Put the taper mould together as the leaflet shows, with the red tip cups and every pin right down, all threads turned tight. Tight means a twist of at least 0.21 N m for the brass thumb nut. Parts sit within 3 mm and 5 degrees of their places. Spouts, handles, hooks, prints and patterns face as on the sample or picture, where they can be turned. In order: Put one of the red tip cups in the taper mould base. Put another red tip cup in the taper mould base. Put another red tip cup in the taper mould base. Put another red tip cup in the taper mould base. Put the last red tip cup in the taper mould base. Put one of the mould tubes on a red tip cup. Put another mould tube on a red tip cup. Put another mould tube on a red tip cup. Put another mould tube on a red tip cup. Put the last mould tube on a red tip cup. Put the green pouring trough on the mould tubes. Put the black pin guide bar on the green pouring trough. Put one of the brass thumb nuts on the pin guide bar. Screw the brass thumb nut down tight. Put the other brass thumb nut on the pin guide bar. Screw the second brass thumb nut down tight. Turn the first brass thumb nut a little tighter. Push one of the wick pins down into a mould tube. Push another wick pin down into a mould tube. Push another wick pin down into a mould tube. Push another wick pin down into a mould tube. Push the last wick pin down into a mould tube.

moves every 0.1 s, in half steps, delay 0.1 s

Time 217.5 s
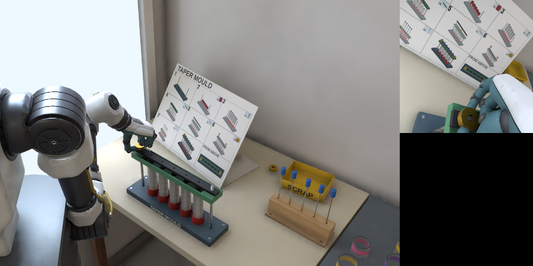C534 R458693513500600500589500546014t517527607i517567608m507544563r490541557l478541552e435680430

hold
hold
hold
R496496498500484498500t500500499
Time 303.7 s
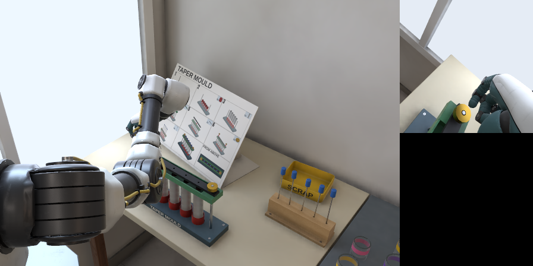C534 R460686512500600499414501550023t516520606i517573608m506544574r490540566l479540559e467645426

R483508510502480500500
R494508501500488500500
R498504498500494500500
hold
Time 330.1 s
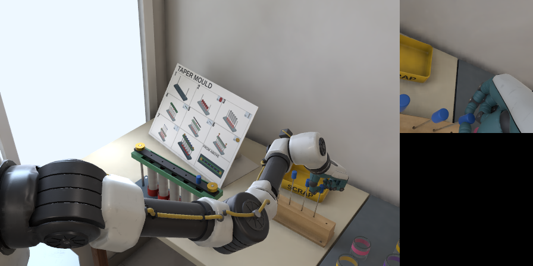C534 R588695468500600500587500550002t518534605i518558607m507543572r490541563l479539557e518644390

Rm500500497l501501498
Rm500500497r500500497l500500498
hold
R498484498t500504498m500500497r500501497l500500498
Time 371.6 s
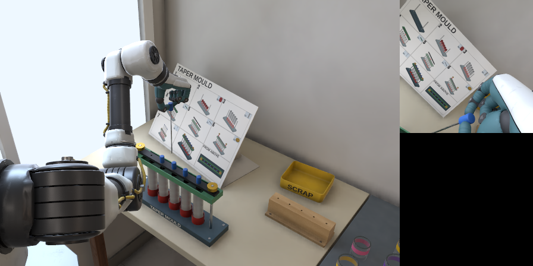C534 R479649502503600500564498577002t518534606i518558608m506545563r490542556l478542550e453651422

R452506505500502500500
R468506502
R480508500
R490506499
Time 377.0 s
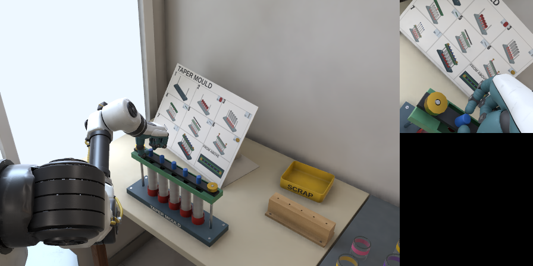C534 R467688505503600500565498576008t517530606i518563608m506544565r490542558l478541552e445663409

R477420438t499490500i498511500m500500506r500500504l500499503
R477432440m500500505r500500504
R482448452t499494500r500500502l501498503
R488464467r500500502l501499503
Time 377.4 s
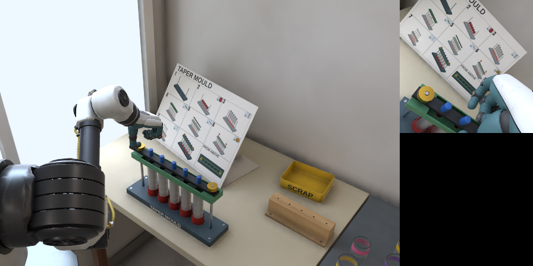C534 R464674495503600501565497576022t516521606i516573608m506543573r490541563l478540556e440665406

R492480481t500499500i500501500r500500502
Rl500500502
Rr500499501
Rr500499501
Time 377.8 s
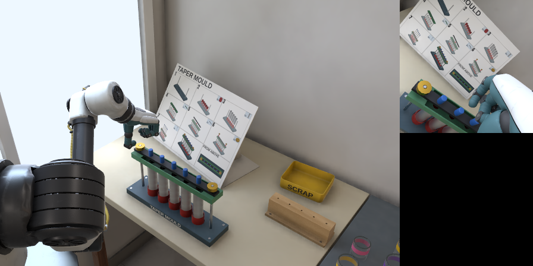C534 R462670492503600500565498576024t516519606i516574608m506543574r490541565l478539559e439665406

hold
hold
hold
hold
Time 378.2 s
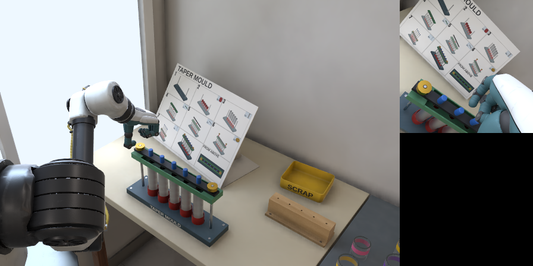C534 R462671492503600500565498576024t516519606i516574608m506543574r490541566l478538560e439665406

hold
hold
hold
hold
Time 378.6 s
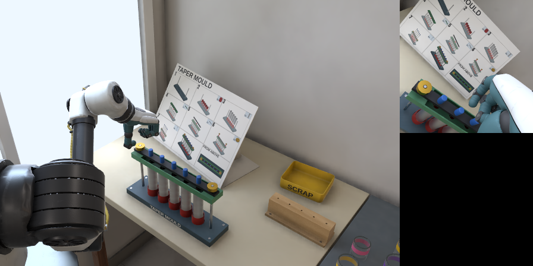C534 R462671492503600500565498576024t516519606i516574608m506543574r490541566l478539560e439665406

done
